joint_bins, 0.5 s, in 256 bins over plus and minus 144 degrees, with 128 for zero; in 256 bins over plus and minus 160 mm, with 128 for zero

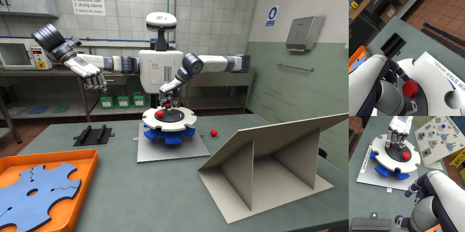R joints 106 65 -87 89 129 -86 -38, 496 -299 227, -16 6 -99, 33 94 0, 26, tips 15 19 124, 15 76 126, 6 43 74, -10 40 66, -22 39 60. L joints 100 32 -91 102 120 -62 -36, 458 1 139, 0 1 -100, 20 98 1, 25, tips 16 -20 124, 15 -75 126, 7 -44 65, -10 -42 58, -22 -41 53. Torso joints 619. Base. Camera 1157 -86 420, -89 15 -44, 15 99 3

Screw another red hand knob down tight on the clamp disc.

128 128 128 128 128 128 128 70 128 128 128 128 128 128 128 128 128 128 128 128 128 128 128 142 128 114 141 101 139 189 69 127 128 128 128 128 128 127 128 132 128 128 132 128 128 131 128 128 128 128
